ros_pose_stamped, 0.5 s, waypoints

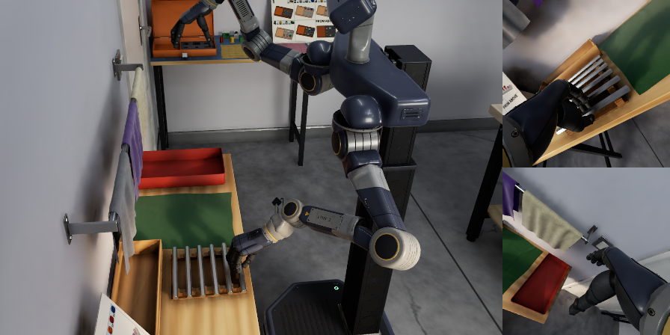R 484 -341 492, 0 0 -100, 100 0 0, 96, tips 15 -12 123, 21 106 124, 4 106 125, -13 107 122, -28 104 102. L 384 231 33, 21 1 -98, -98 -2 -21, 11, tips 15 -32 125, 21 -58 125, 4 -58 126, -13 -57 122, -28 -57 109. Base. Camera 492 1303 1057, -11 -83 -54, -99 12 1
right_pose: {position: {x: 0.4844, y: -0.3411, z: 0.4921}, orientation: {x: -0.707, y: -0.707, z: 0.001, w: 0.001}}
right_gripper: {position: 0.0960}
right_thumb: {thumb_x: 0.0150, thumb_y: -0.0119, thumb_z: 0.1231}
right_index: {index_x: 0.0211, index_y: 0.1056, index_z: 0.1242}
right_middle: {middle_x: 0.0040, middle_y: 0.1062, middle_z: 0.1253}
right_ring: {ring_x: -0.0125, ring_y: 0.1067, ring_z: 0.1216}
right_little: {little_x: -0.0282, little_y: 0.1043, little_z: 0.1022}
left_pose: {position: {x: 0.3844, y: 0.2313, z: 0.0326}, orientation: {x: -0.710, y: 0.696, z: -0.072, w: 0.077}}
left_gripper: {position: 0.0113}
left_thumb: {thumb_x: 0.0151, thumb_y: -0.0321, thumb_z: 0.1246}
left_index: {index_x: 0.0212, index_y: -0.0582, index_z: 0.1254}
left_middle: {middle_x: 0.0040, middle_y: -0.0585, middle_z: 0.1261}
left_ring: {ring_x: -0.0127, ring_y: -0.0566, ring_z: 0.1224}
left_little: {little_x: -0.0280, little_y: -0.0566, little_z: 0.1094}
base: {forward: 0.0000, left: 0.0000, turn_left: 0.000}

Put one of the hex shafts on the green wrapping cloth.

right_pose: {position: {x: 0.4842, y: -0.3409, z: 0.4922}, orientation: {x: -0.707, y: -0.707, z: 0.001, w: 0.000}}
left_pose: {position: {x: 0.3839, y: 0.2312, z: 0.0372}, orientation: {x: -0.711, y: 0.696, z: -0.072, w: 0.077}}
left_gripper: {position: 0.0000}
left_thumb: {thumb_x: 0.0171, thumb_y: -0.0531, thumb_z: 0.1166}
left_index: {index_x: 0.0202, index_y: -0.0452, index_z: 0.1214}
left_middle: {middle_x: 0.0038, middle_y: -0.0520, middle_z: 0.1225}
left_ring: {ring_x: -0.0127, ring_y: -0.0526, ring_z: 0.1204}
left_little: {little_x: -0.0278, little_y: -0.0541, little_z: 0.1093}
base: {forward: -0.0002, left: 0.0002, turn_left: 0.000}
